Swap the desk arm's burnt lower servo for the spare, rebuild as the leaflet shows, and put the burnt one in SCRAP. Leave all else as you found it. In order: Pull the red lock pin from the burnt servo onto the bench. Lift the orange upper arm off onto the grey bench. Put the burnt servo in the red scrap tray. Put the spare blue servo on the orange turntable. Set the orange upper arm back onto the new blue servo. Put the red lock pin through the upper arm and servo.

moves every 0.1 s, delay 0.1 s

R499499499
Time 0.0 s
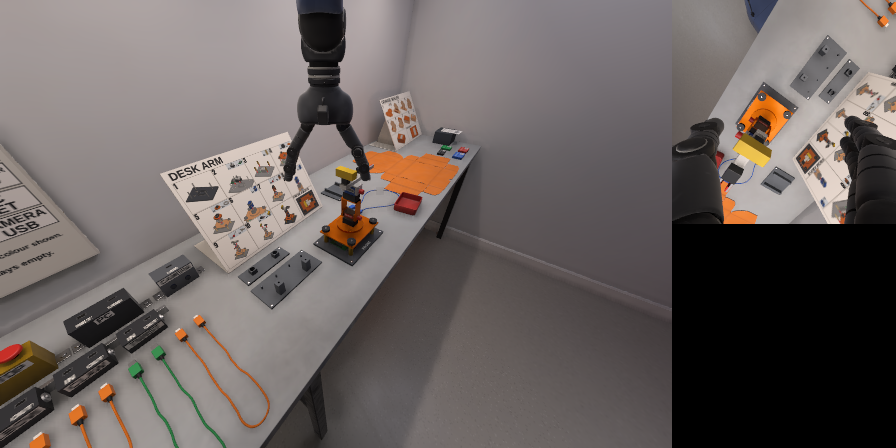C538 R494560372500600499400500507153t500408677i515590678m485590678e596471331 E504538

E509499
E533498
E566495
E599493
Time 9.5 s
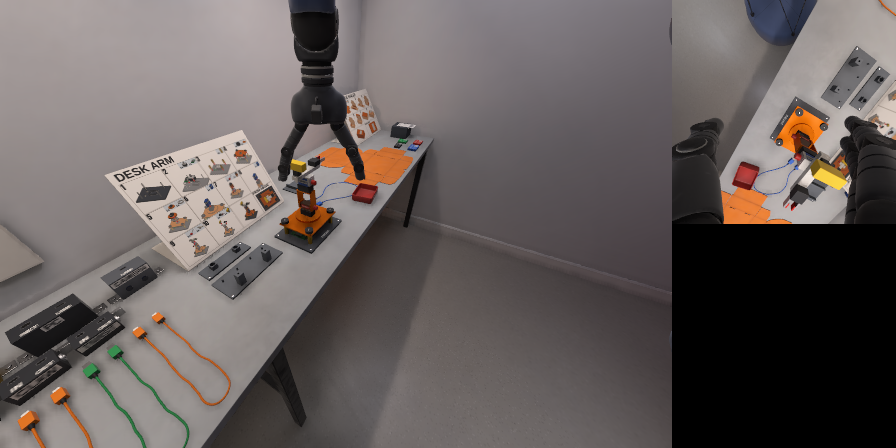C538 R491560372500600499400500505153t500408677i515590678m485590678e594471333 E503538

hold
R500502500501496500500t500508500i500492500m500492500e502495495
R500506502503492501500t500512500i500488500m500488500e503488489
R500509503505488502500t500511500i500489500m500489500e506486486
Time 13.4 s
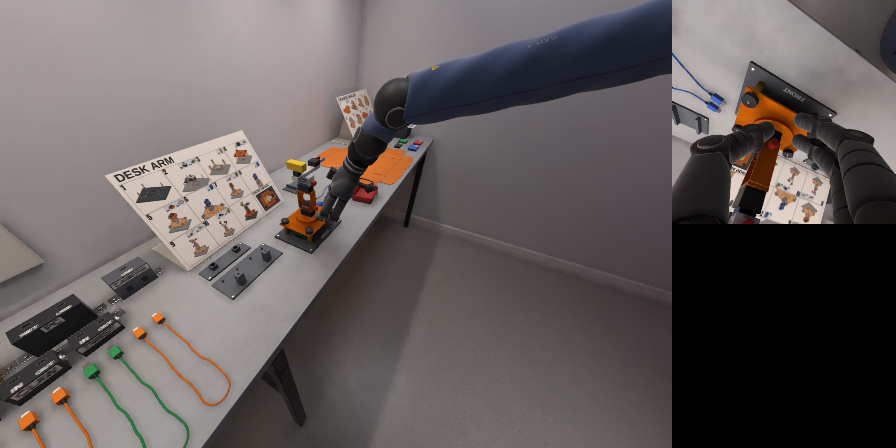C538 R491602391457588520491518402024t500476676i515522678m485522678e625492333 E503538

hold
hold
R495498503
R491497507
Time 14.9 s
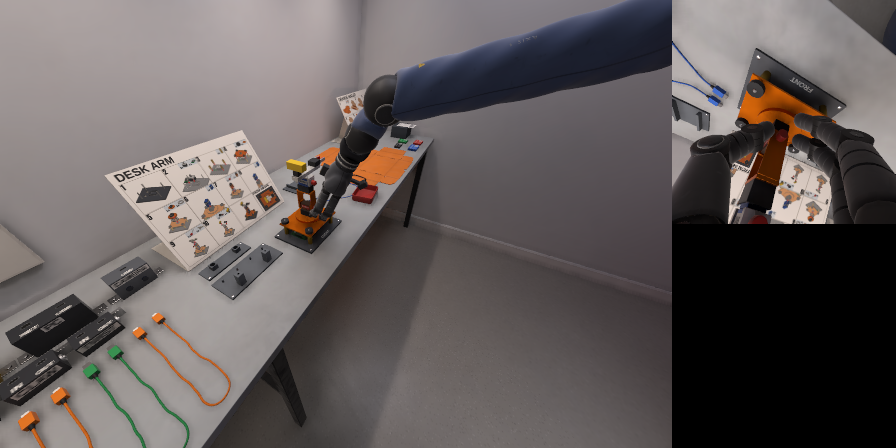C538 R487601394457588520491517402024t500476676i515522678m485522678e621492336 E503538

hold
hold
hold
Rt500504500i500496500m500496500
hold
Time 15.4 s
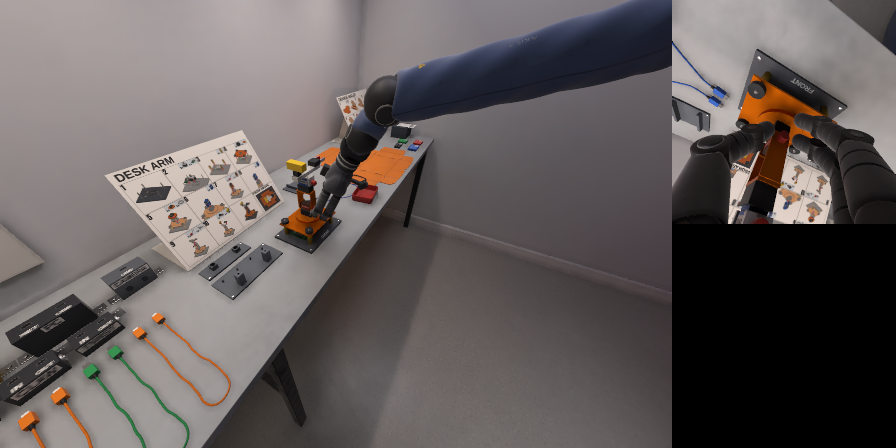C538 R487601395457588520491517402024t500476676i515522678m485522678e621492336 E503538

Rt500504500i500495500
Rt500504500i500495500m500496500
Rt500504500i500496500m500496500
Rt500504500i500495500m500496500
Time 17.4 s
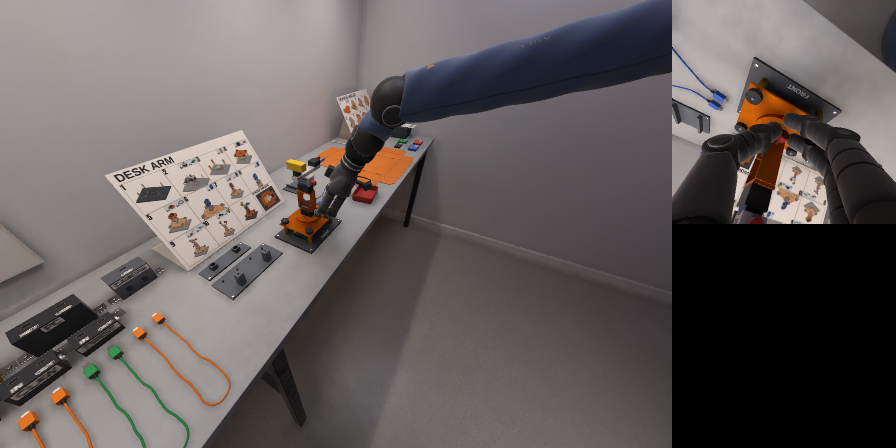C538 R491601392457588520491517402003t500486676i515508677m485515678e624493334 E503538

R512499491
R513499491
R512499492
R511499492
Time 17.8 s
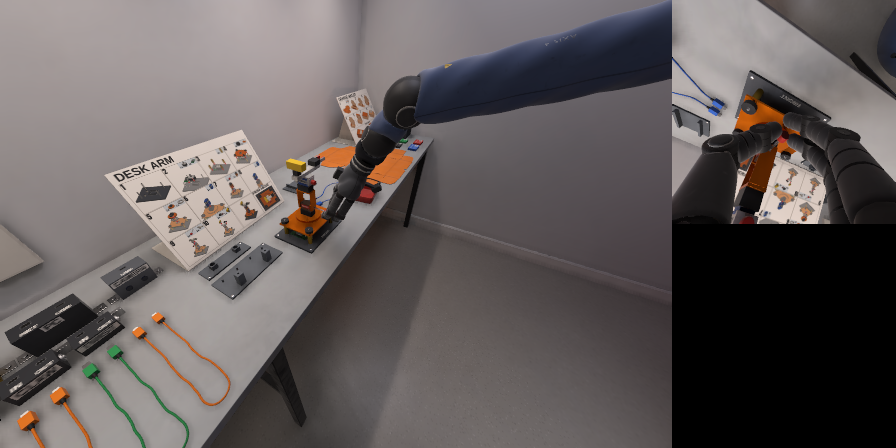C538 R496601389457588520491517402003t500486676i515508677m485515678e629492330 E503538

R507499494
hold
hold
hold
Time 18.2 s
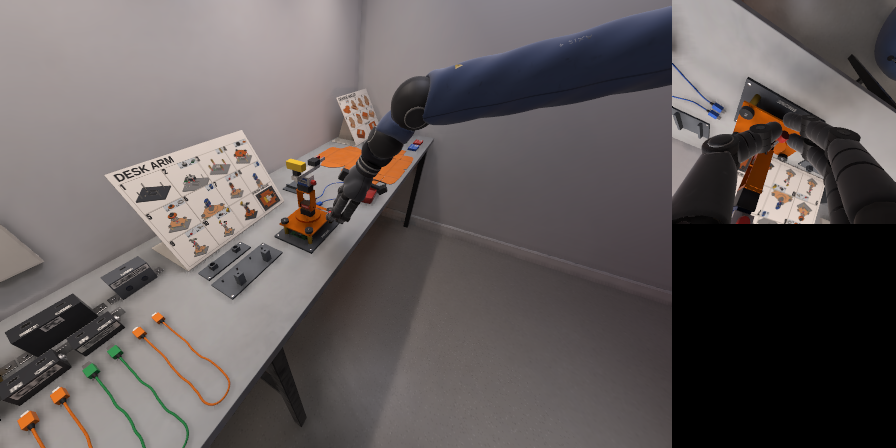C538 R499601387457588520491517402003t500486676i515508677m485515678e633493328 E503538

hold
R501497489498500497500
R501496478496500494500e489484498
R499495466494500489500e478474499
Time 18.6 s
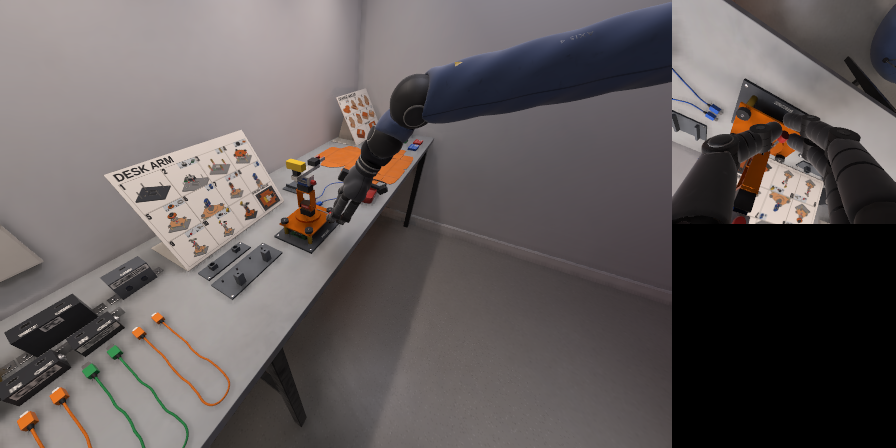C538 R500601386459589518491516402003t500486676i515508677m485515678e632492328 E503538

R497498458492500486500t500503499i500499500m500495498e468471502
R490505458491500484500t500504499m500494498e455474509
R483513462491500484500e442479517
R475522468491500484500t500505498i500498500m500493498e432487524
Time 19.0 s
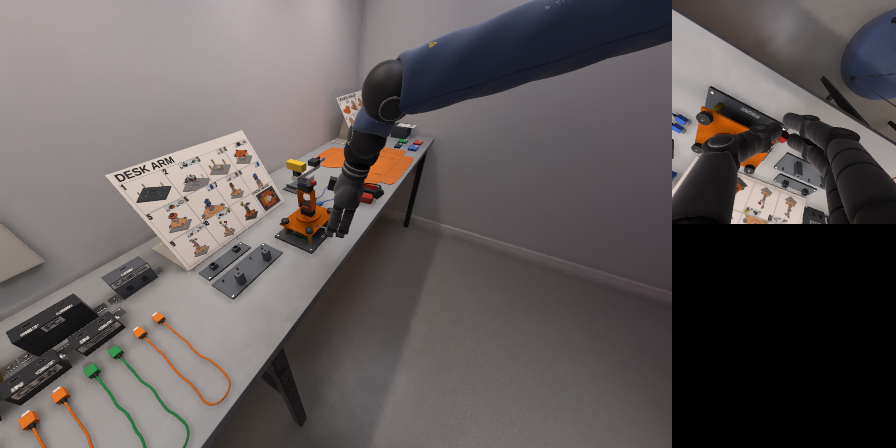C538 R499601370475596509493508401003t500486676i515508677m485515678e619480329 E503538

R471526474491500486500t500506497i500498499e430496527
R477527482494500490500t500505498i500499500
R488524490497500494500t500502499i500501500m500495498
R497517495t500501500i500502501
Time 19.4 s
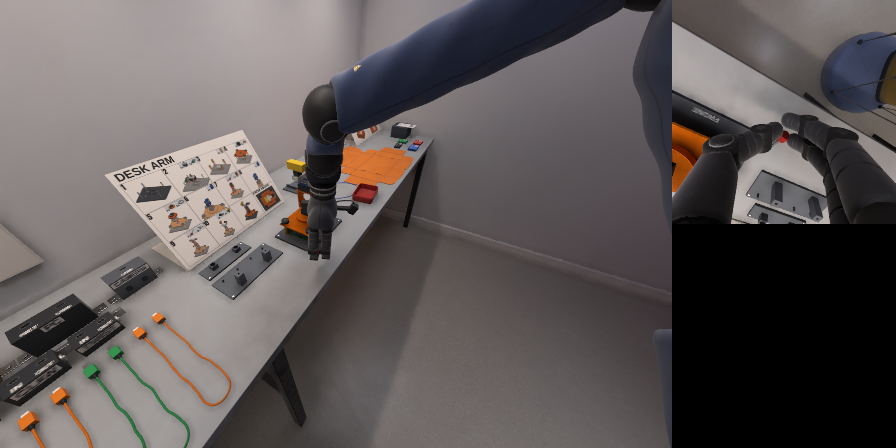C538 R490612359494600498493498400001t500487676i515506676m485515679e593477338 E503538

R500512497
R501509498
R500507498i500501500
R500506498
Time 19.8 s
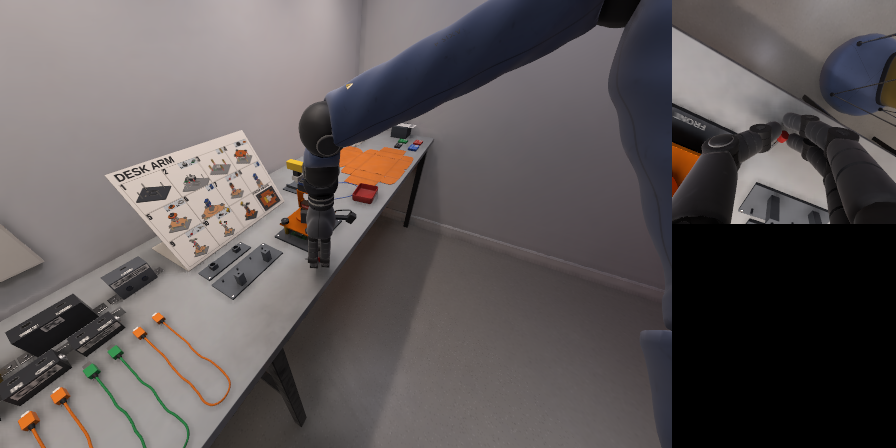C538 R489618357496600497493497400003t500486677i515508677m485514678e589481342 E503538

R501506498
R501505499
R500504499
hold
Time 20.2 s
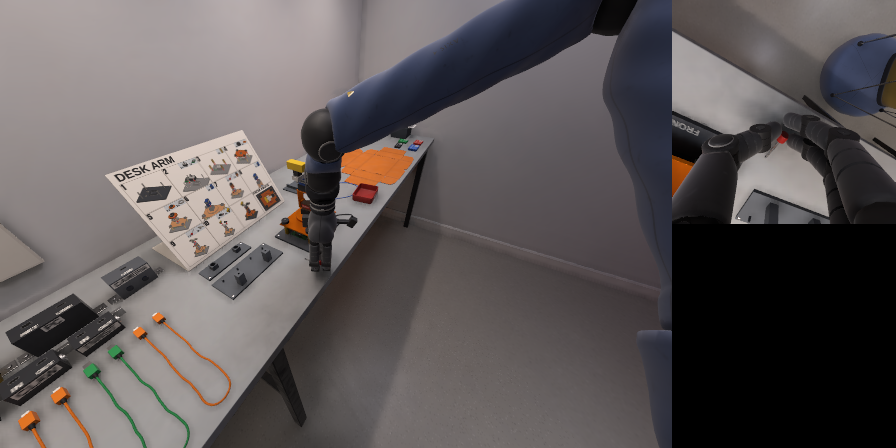C538 R490622357496600497493497400003t500486677i515508677m485514678e590483343 E503538

hold
Rm500497499
Rt500501500m500499500
Rt500499500i500501500m500501500
Rt500497500i500503500m500502500
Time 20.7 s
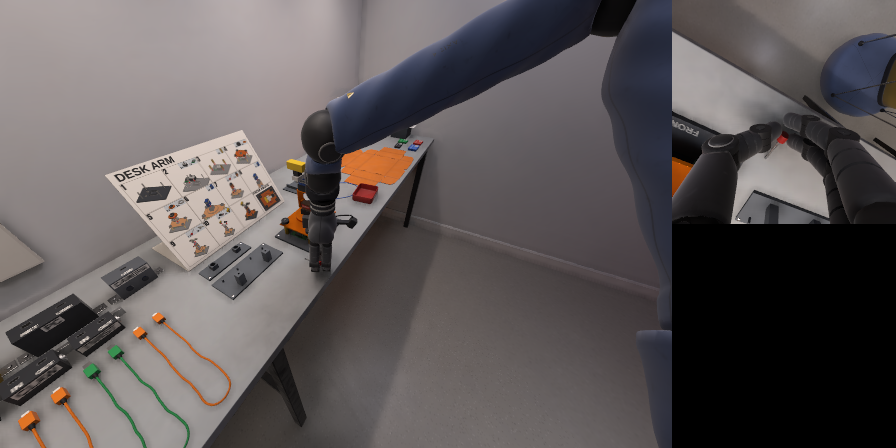C538 R490622357496600497493497400003t500486677i515508677m485515678e590483343 E503538

Rt500496500i500504500m500503500
Rt500495500i500505500m500504499
Rt500486501i500515501m500511500
Rt500478500i500519501m500515500
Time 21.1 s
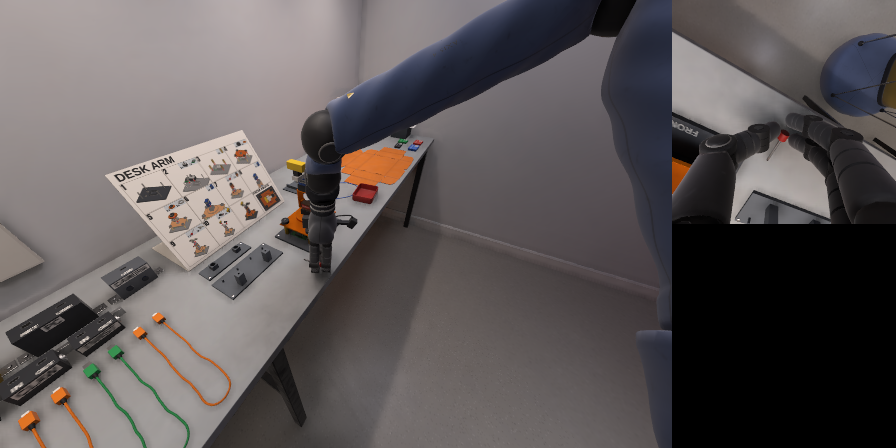C538 R490622357496600497493497400009t500484676i515512677m485518678e590483343 E503538

Rt500478500m500512500
Rt500482499i500510500
Rm500502500
Rt500495500i500502500
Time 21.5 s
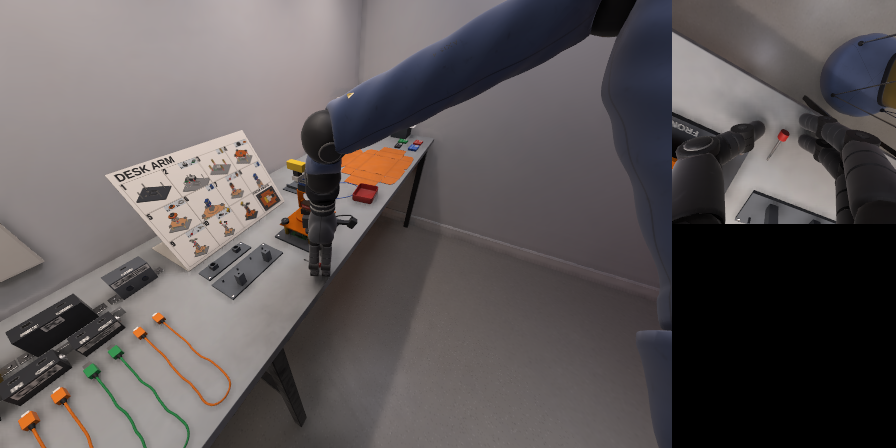C538 R490622357496600497493497400047t500461676i515530678m485531678e590483343 E503538

Rt500500501
Rt500503501
Rt500505501
Rt500506500
Rt500506500
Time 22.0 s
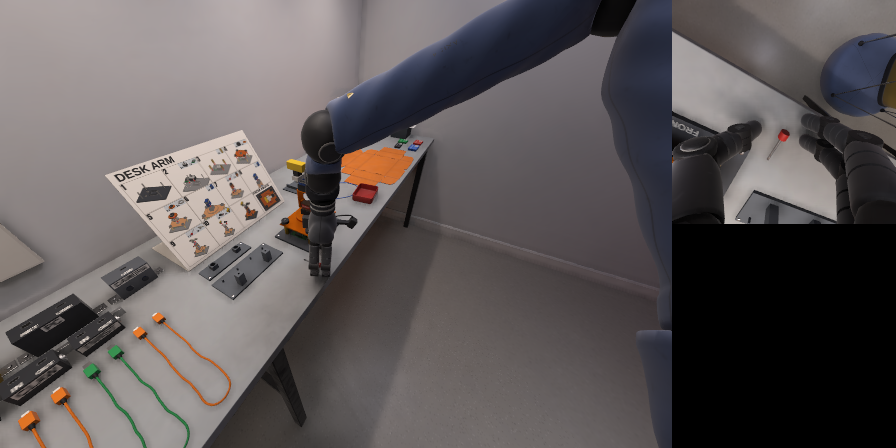C538 R490622357496600497493497400050t500460677i515531678m485532678e590483343 E503538

Rt500506500
Rt500506500
hold
R499498499t500503500
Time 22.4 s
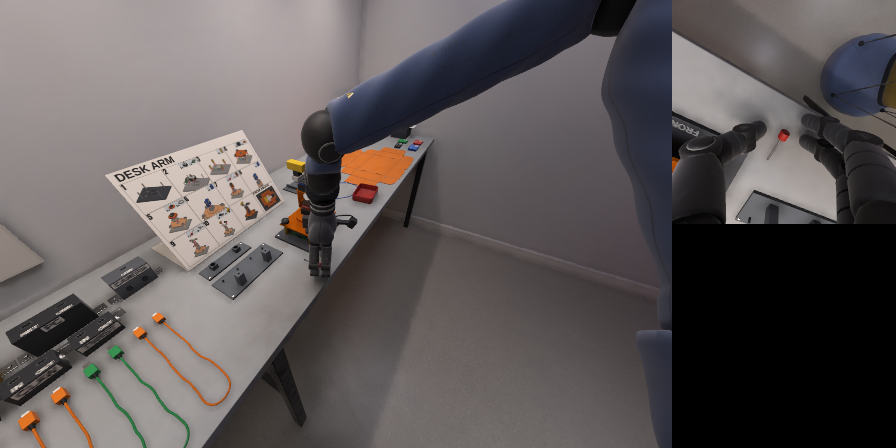C538 R490622357496600497493497400043t500466676i515531678m485532678e590483343 E503538

R500489499t500502500e502494495
R500478502e506488490
R504467509500501501500t500499500e514486486
R508461518501502503500e523486483
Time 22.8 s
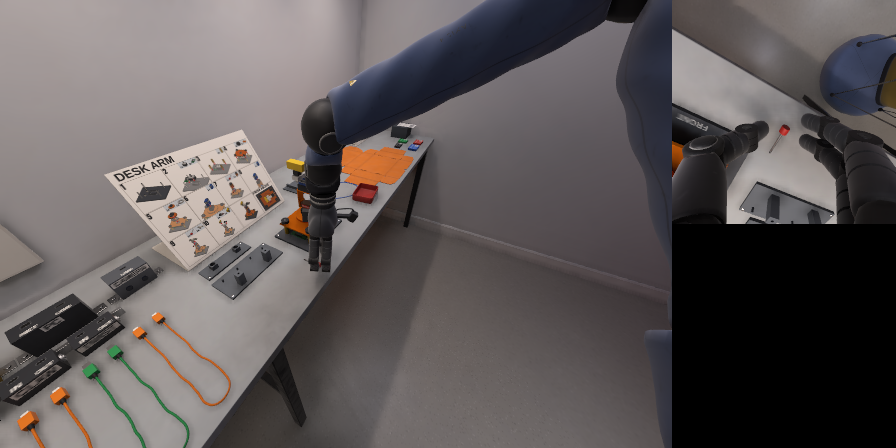C538 R490615358496600497493497400041t500469676i515531678m485532678e591480341 E503538

R512458526501503504500e528487482
R514457531501503504500e528489482
R514458532502503505500e526491482
R514457532502503505500
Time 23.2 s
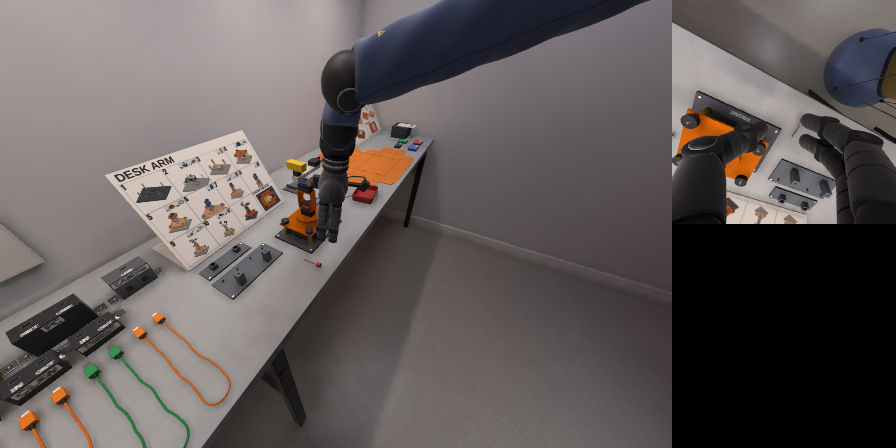C538 R496598370489599499489498401042t500467676i515531678m485532678e601474333 E503538

R514457532502504506500
R513458533503505507500
R509465530504507510500
R503474525506509513500e538515490
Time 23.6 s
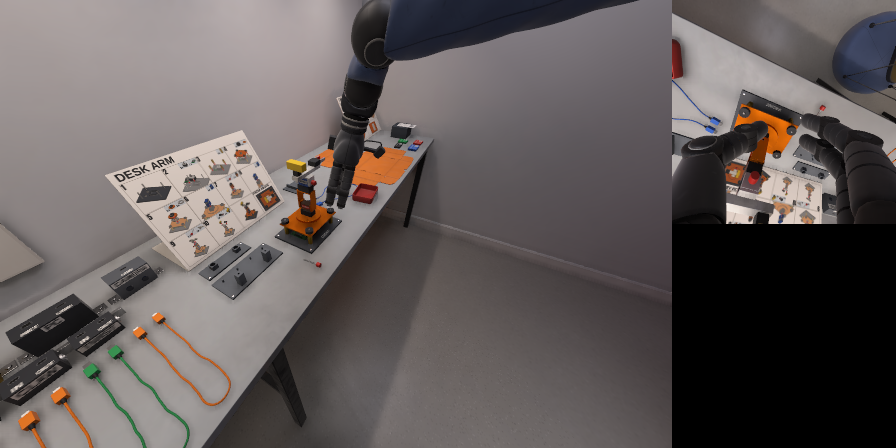C538 R502580384479598504483500401042t500467676i515531678m485532678e612472325 E503538

R498488516506510515500e541523493
R493499508506510516500e541531497
R489508502506509517500e540536499
R486513498506509517500
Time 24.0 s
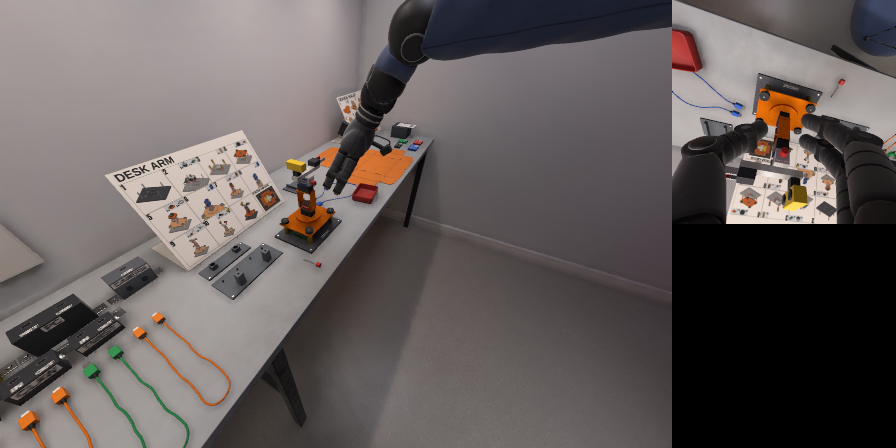C538 R500576391460590516468503405042t500467676i515531678m485532678e628480322 E503538

R485516496506510517500
R484516497506510516500
R481515500506509515500
R476512504505507512500
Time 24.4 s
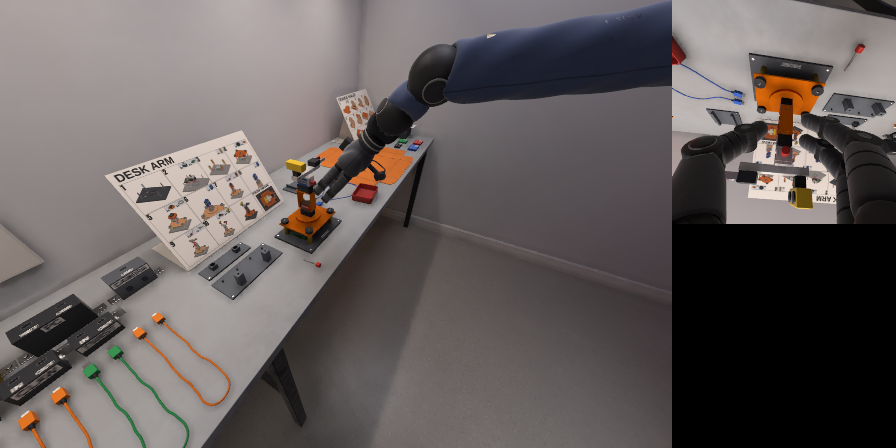C538 R493582392444577530455501411042t500467676i515531678m485532678e640494323 E503538

R473507507503504508500e494516514
R473502510
R478499510
R482499508
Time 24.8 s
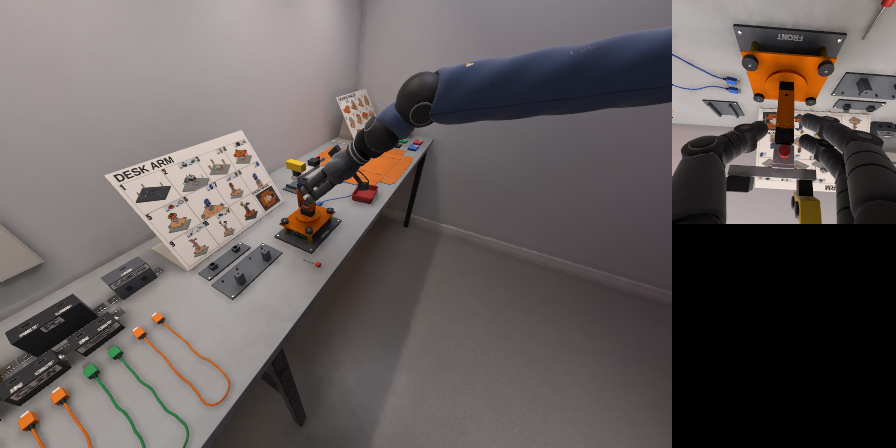C538 R484585395439571535450500413042t500467676i515531678m485532678e638501329 E503538

R488499505
R493499502
R496499500
hold
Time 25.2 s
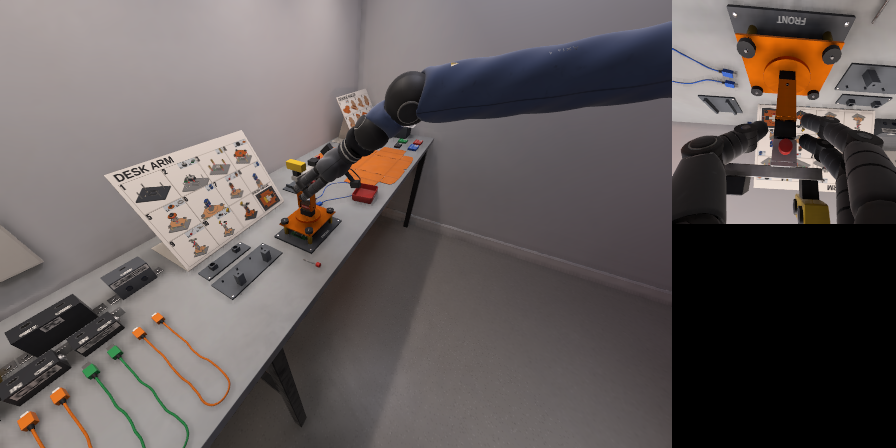C538 R479585398439571535450500413042t500467676i515531678m485532678e633501332 E503538

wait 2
Rt500505500i500495500m500495500
hold
Rm500494500
Rt500505500i500495500m500494500
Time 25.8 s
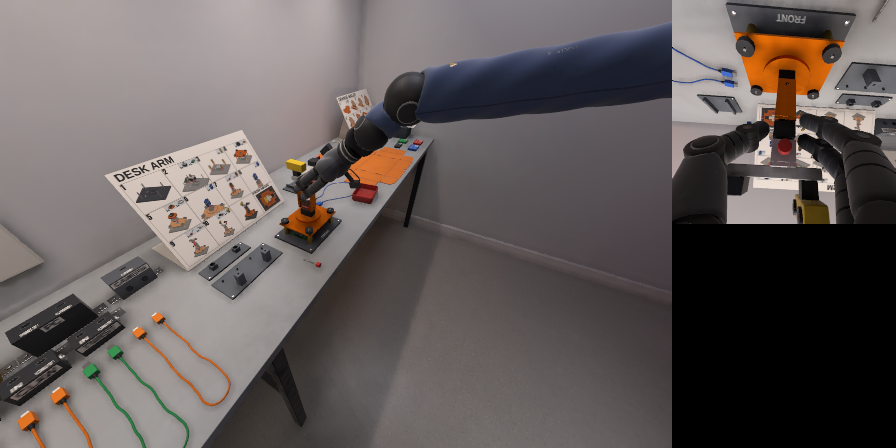C538 R479585398439571535450500413036t500471676i515528678m485529678e633501332 E503538

Rt500505500i500496500m500495500
Ri500496500m500494500
Rt500505500i500495500m500494500
Rt500499500m500499500
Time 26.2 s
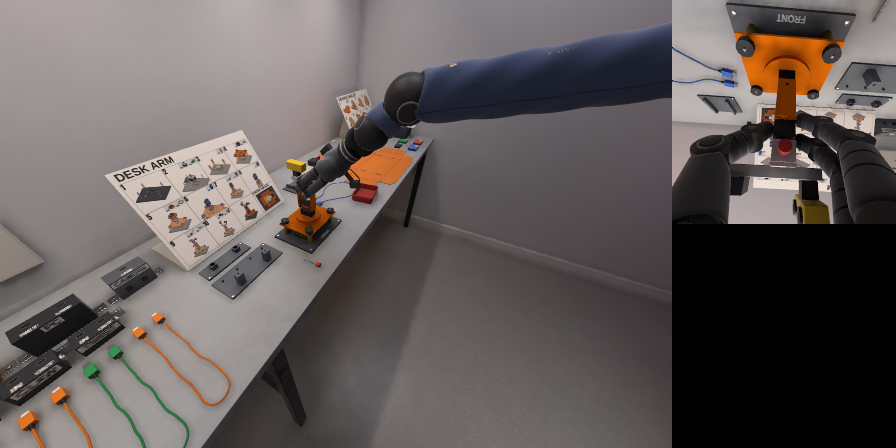C538 R479585398439571535450500413025t500476677i515524678m485523678e633501332 E503538

Rt500501500i500499500m500498499
Rt500504498i500498499m500496498
Rt500508497i500497498m500494498
Rt500509497i500495498m500494498
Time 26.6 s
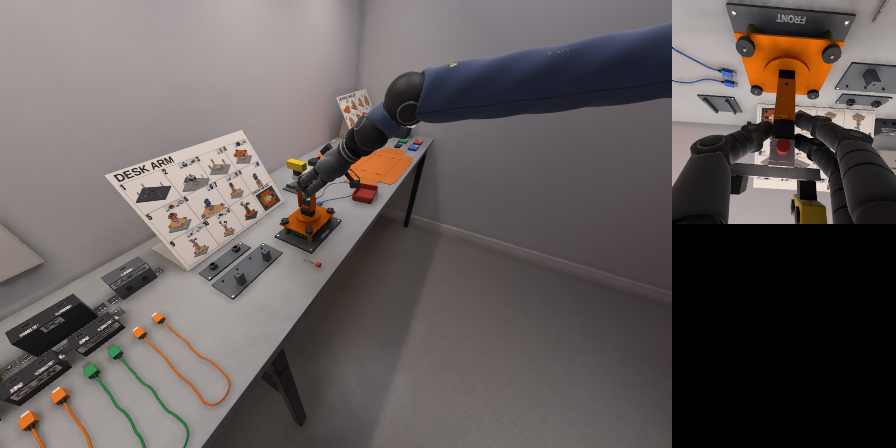C538 R479585398439571535450500413024t500475677i515522678m485521678e633501332 E503538

R499499499
R499497499
R499494499
R499491499
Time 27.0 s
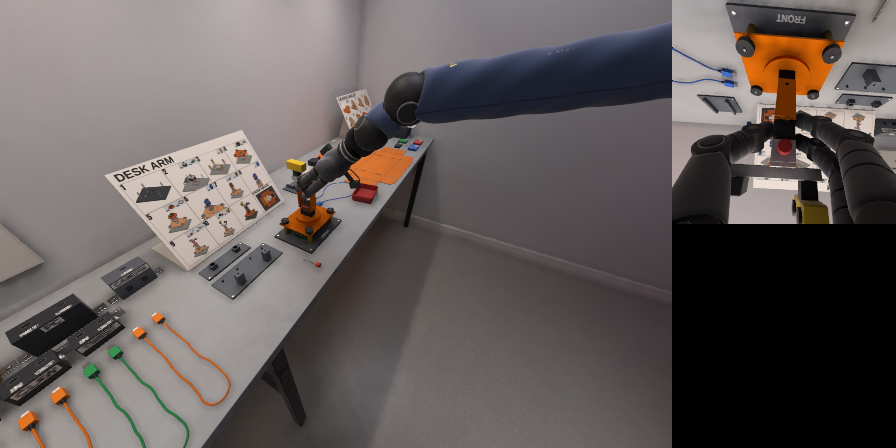C538 R479585398439571535450500413023t500477676i515522678m485521678e633501332 E503538

R499490499
R499490499
R499489499
R499489499e501496497
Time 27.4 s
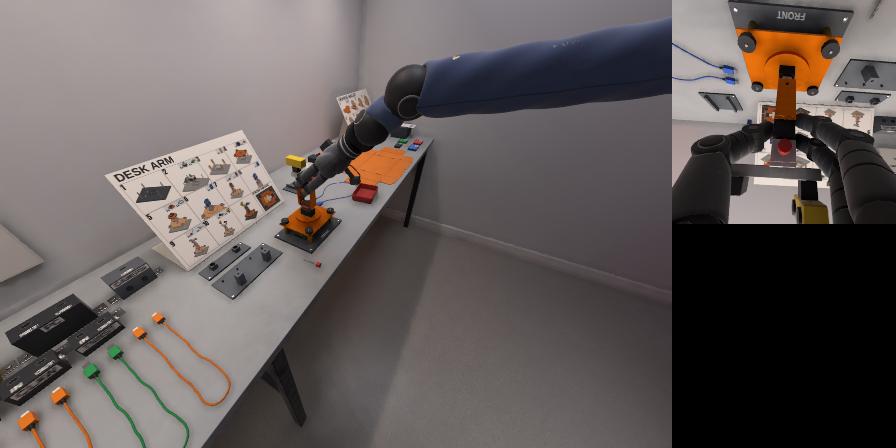C538 R479582398439571535450500413023t500477676i515522678m485521678e633499332 E503538

R499490499e501495497
R499493499
R499496499
hold
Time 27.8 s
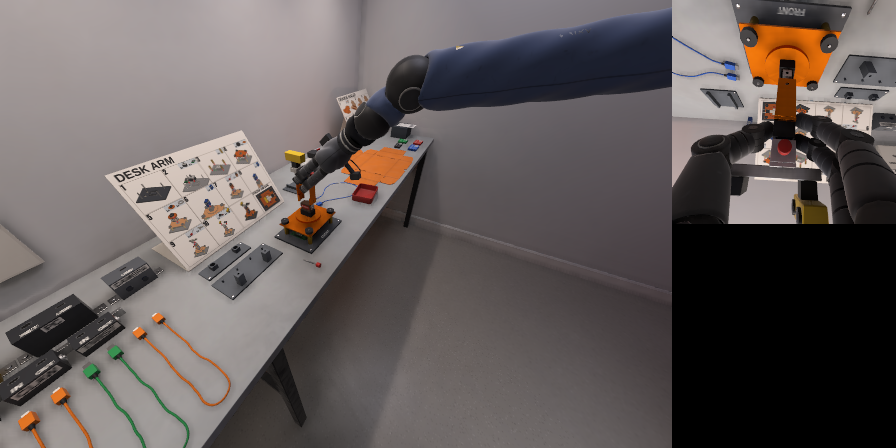C538 R479579398439571535450500413023t500477676i515522678m485521678e633497331 E503538

hold
R507498494
R516498489501499500500
R523497485501498501500
R525498483501497501500e529509480
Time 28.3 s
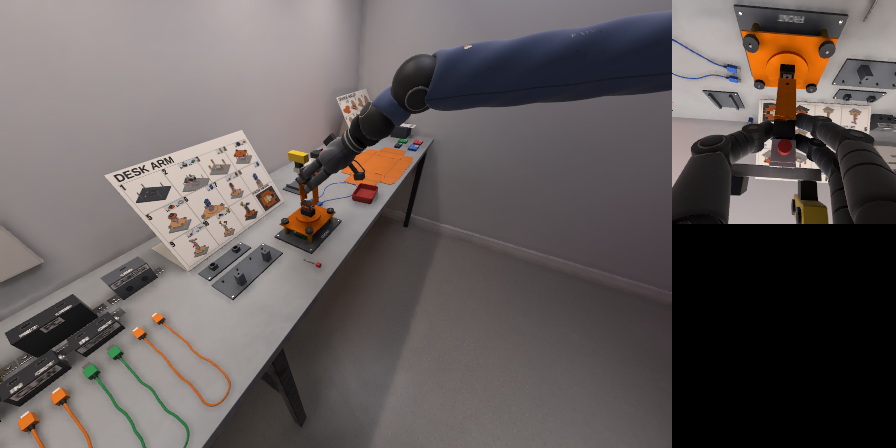C538 R483578396438570535450500413023t500477676i515522678m485521678e637498328 E503538

R526501482e530510479
R525505483501498501500e529513480
R522515485
R520525487500499500500
